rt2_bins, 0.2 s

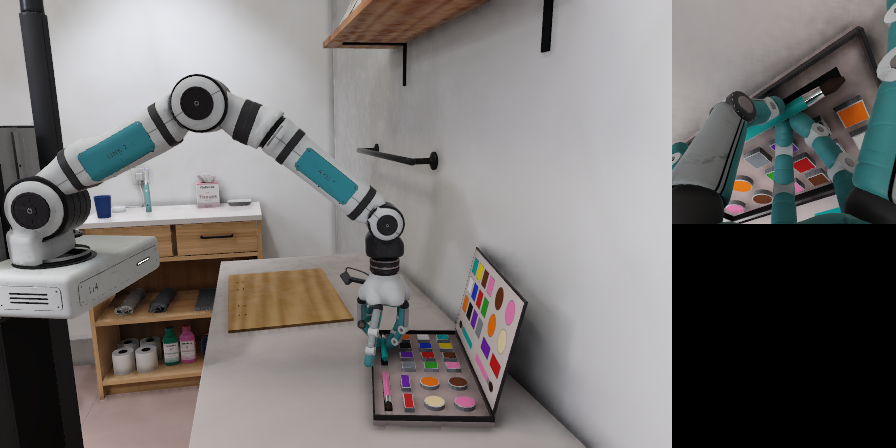R 696 98 33, 0 0 -100, 100 7 0, 10, tips 0 -13 147, 104 -34 136, 8 11 146, -7 10 147, -104 -34 136. Base. Camera 717 -851 474, -12 97 -20, 99 12 -2

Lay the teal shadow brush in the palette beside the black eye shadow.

0 129 128 124 128 128 128 255 128 128 128 128 128 128 128 128 128 128 128 128 128 128 128 128 128 128
